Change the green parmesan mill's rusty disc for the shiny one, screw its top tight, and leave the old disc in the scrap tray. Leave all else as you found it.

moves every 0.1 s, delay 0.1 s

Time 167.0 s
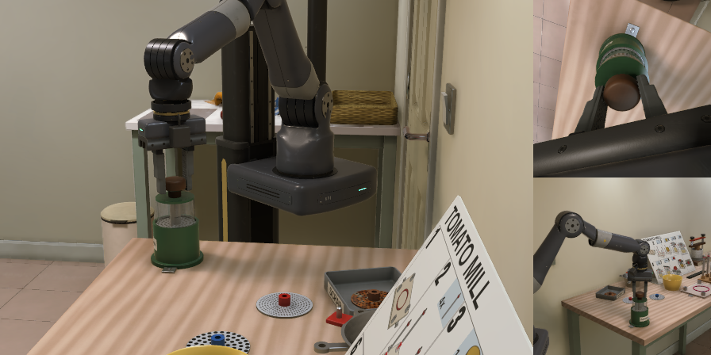C515 R456582547499600501592500538039e495492615

R501499500500555499500
R501499500500555499500
R501499500500555499500
R501499500500555499500
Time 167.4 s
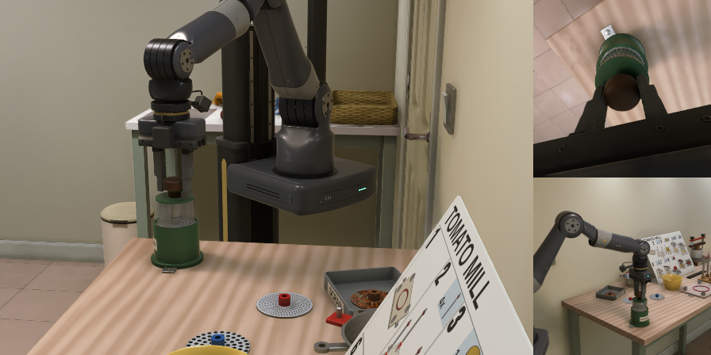C515 R456582547500600501590501457039e495492615

R501499500500555499500
R501499500499555499500
R501499500499555499500
R501499500499554499500
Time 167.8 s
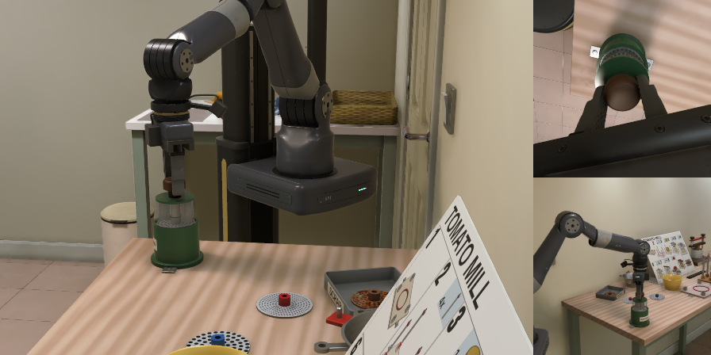C515 R456582547500600500528500404039e495492615

R501499500499554499500
R501499500499555499500
R501499500499555499500
R501499500499555500500
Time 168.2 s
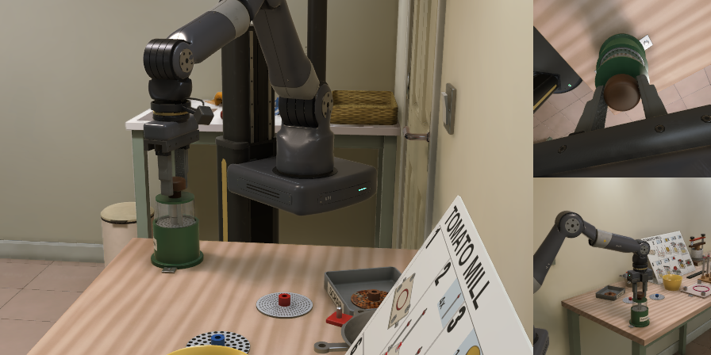C515 R456582547500600500448500415039e495492615

R501499500499555500500
R501499500500554500500
R501499500500554500500
R501499500500551500500
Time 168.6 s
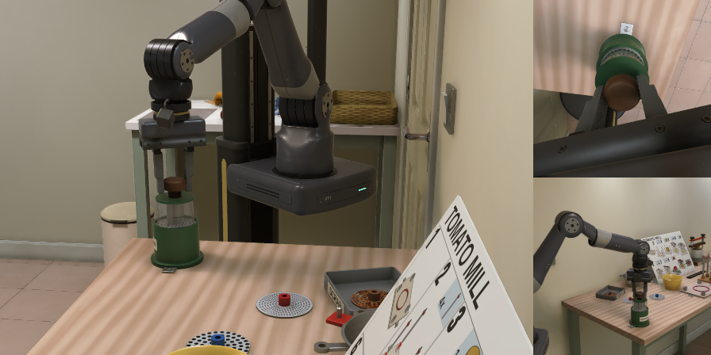C515 R456582547500600500402500481039e495492615

R501499500500532500500
hold
hold
hold
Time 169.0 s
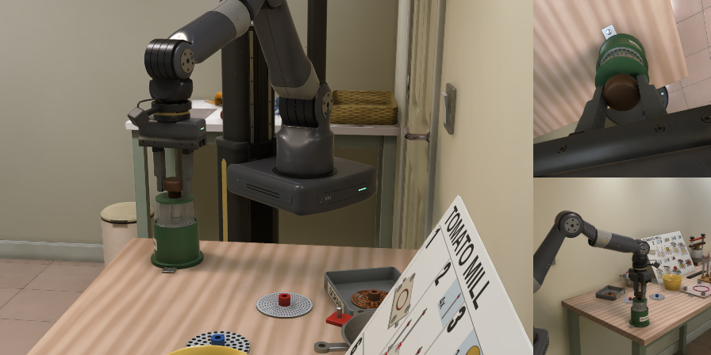C515 R456582547499600500405499530039e495492615

R501499500500500500511
hold
hold
R500500501
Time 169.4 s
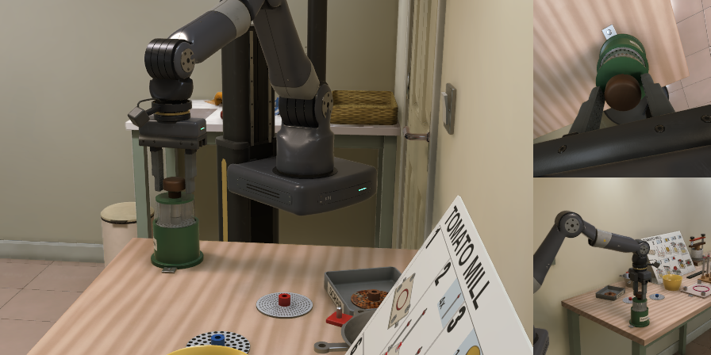C515 R457582547499600500405499530050e496492615

R500500501500487500500
R500499501499465500500
R500499501499451500500
R500499501500446500500
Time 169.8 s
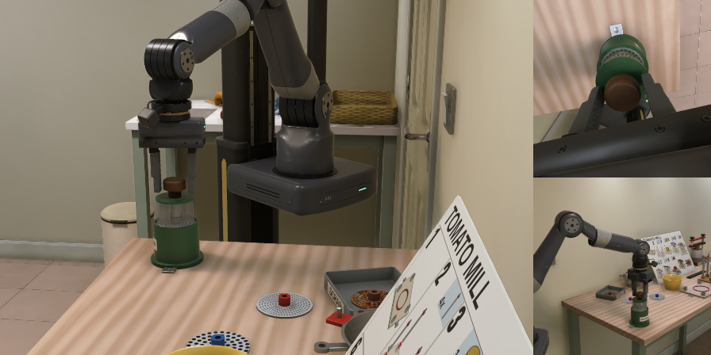C515 R457582547500600499400500496050e495492615

R501500500500445500500
R501500500500444500500
R501499501499445500500
R500499501499445500500
